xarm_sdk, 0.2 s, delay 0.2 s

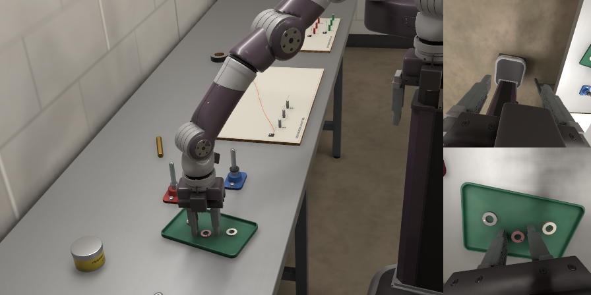R 478 -470 18, -1 1 -100, -28 96 1, 38. L 412 -38 317, 0 0 -100, 0 -100 0, 94. Camera 1392 37 840, -77 -38 -51, -40 91 -8
right.set_servo_cartesian([478.0, -470.1, 17.5, 179.6, -0.2, -163.9])
right.set_gripper_position(344)
left.set_servo_cartesian([412.3, -38.2, 316.7, -179.9, 0.1, 0.0])
left.set_gripper_position(850)

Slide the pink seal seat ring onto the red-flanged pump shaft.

right.set_servo_cartesian([477.9, -471.0, 20.9, 179.4, -0.3, -163.9])
right.set_gripper_position(154)
left.set_servo_cartesian([412.4, -38.2, 316.7, -179.9, 0.1, 0.0])
